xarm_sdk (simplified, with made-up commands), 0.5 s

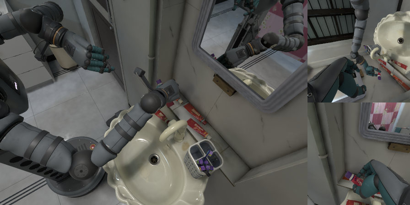R 587 -244 1011, 17 52 -84, 99 -7 16, 13, tips 15 27 124, 15 65 125, 6 45 62, -10 43 56, -22 42 51. L 411 -151 1171, 83 -11 -55, 13 99 0, 28, tips 15 -17 124, 15 -77 125, 6 -44 74, -10 -40 66, -21 -39 60. Camera 301 -571 1554, 33 45 -83, 83 -55 3
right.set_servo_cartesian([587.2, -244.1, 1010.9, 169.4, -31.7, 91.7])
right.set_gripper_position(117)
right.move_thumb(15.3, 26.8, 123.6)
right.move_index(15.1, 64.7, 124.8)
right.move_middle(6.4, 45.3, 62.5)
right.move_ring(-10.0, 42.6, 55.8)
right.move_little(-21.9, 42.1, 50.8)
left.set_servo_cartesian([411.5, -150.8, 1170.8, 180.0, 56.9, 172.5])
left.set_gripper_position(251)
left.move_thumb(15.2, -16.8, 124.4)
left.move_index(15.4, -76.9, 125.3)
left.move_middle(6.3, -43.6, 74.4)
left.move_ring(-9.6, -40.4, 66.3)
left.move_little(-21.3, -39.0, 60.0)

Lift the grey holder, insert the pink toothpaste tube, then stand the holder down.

right.set_servo_cartesian([547.1, -236.3, 1042.4, 168.3, -51.0, 91.1])
right.set_gripper_position(3)
right.move_thumb(16.2, 39.3, 120.3)
right.move_index(17.4, 52.9, 121.6)
right.move_middle(6.4, 45.0, 62.7)
right.move_ring(-10.1, 43.0, 55.7)
right.move_little(-21.5, 42.1, 50.7)
left.set_servo_cartesian([413.2, -175.8, 1154.3, 180.1, 57.0, 172.6])
left.move_thumb(15.2, -16.1, 124.5)
left.move_index(15.5, -76.1, 125.4)
left.move_middle(6.2, -43.7, 73.8)
left.move_ring(-9.7, -40.8, 66.3)
left.move_little(-21.1, -39.1, 59.5)
